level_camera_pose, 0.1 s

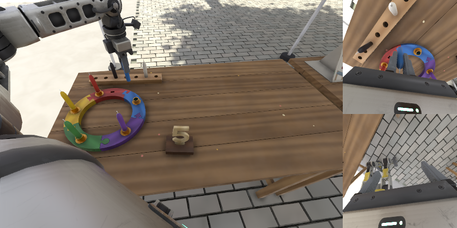R 439 170 -32, 0 100 0, 85 0 -52, 110. L -179 325 504, 0 100 1, 57 1 -82, 16. Base. Head 31 50. Camera 457, 0 77 64, 100 0 0
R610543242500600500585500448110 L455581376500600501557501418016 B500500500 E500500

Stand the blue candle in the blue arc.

L461581364500600500557500418000
